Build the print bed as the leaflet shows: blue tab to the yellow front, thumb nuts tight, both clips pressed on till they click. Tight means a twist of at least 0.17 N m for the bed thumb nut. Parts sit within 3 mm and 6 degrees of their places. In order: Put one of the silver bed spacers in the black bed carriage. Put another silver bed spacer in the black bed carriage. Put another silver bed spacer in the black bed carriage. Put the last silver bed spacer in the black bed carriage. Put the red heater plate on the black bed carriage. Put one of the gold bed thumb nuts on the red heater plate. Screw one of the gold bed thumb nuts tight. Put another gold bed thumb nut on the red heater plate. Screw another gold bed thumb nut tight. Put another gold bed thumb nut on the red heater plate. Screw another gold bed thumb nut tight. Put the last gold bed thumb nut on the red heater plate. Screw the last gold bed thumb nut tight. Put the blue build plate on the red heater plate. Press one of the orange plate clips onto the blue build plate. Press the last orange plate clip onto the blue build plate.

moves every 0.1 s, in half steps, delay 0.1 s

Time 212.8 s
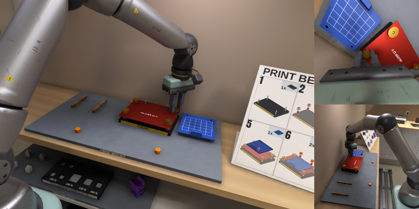C528 R524590412500600501416500446023e451498371

R502500499500406500500
R502500499500392500500
R498500501500390500500
R498500501500392500500
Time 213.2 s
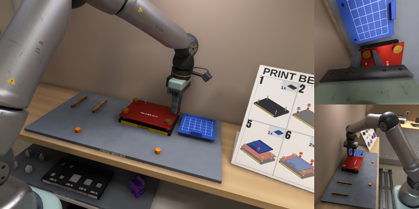C528 R525590411500600500477500403033e455496366

R500500500500392500500
R500500500500392500500
R500500500500392500500
R500500500500392500500
